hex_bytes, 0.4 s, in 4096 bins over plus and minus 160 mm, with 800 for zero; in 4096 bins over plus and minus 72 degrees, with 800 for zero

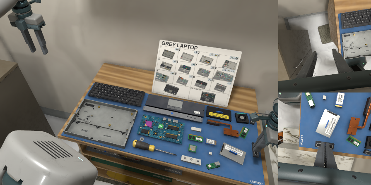R 481 779 437, 0 100 0, 27 0 96, 3. L -453 541 795, 0 100 0, 96 -1 -27, 52. Base. Camera 1696, 0 72 70, 100 0 0

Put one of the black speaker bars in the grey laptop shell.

CBA785834800800800FFF80080080080080080098D800800800
